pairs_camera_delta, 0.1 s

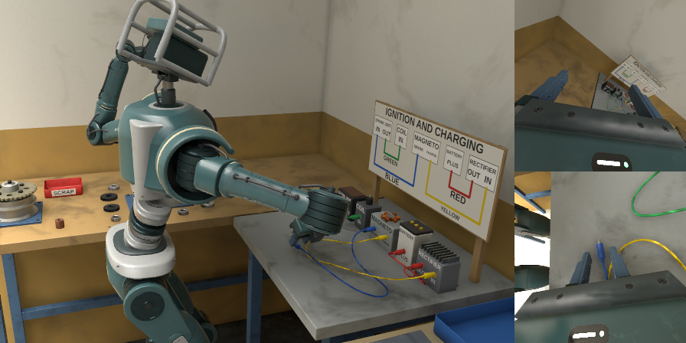R 123 203 1521, -31 54 78, 89 -13 44, 34. L -237 -349 1743, 91 20 37, 39 -10 -91, 110. Base. Camera 732, 3 -94 -34

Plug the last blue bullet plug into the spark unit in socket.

R: position x=-3 y=+10 z=+10 rotation rx=+0.1 ry=+0.2 rz=+0.0 | L: position x=+0 y=+0 z=+0 | base forward=+0 left=+0 turn_left=+0.0
